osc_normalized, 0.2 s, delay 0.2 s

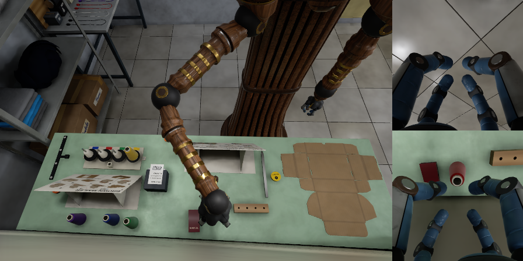R 738 -359 983, -1 0 -100, 70 71 -1, 57, tips 0 -38 179, 38 0 179, 0 39 178, -39 0 179. L -177 441 425, 0 0 -100, 0 -100 0, 30, tips 0 24 178, 25 0 179, 0 -25 179, -25 0 179. Base. Camera 850 -383 1975, -46 -7 -89, -6 100 -5

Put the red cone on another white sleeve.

[0.001, 0.001, -0.043, 0.000, 0.000, 0.000, 0.41, 0.000, 0.000, 0.000, 0.000, 0.000, 0.000, 0.000, 0.000, 0.000, 0.000, 0.000, 0.000, 0.000, 0.000, 0.000, 0.000, 0.000, 0.000, 0.69, 0.000, 0.000, 0.000, 0.000, 0.000, 0.000, 0.000, 0.000, 0.000, 0.000, 0.000, 0.000, 0.000, 0.000, 0.000]
